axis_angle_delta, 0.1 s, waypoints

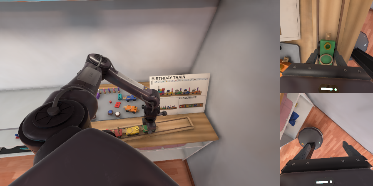R 264 -361 272, 0 0 -100, 0 -100 0, 110. L 378 216 35, 0 0 -100, -62 -78 0, 55. Base. Head 42 48. Camera 112 53 721, 49 45 -74, 67 -74 0

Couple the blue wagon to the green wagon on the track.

right position: 0.0 0.0 0.1; rotation: -0.27 -0.89 -0.36 0.2
left position: 0.0 0.0 2.5
base: 0.0 0.0 -0.1
head: -0.6 0.1
